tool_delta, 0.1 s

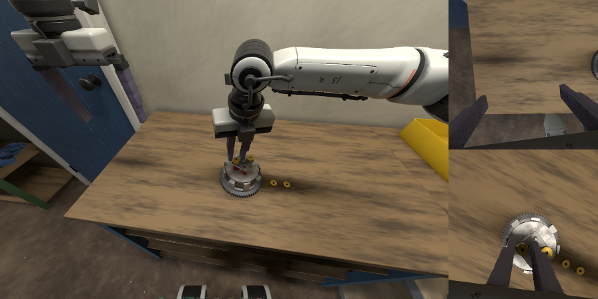R 36 333 301, -3 99 17, 99 0 17, 26. L -270 204 312, 0 100 0, 100 0 0, 128. Base. Head 0 46. Camera 456, 0 72 70, 100 0 0

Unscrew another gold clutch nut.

R499503501490498559500 L500500500 B500500500 E500499
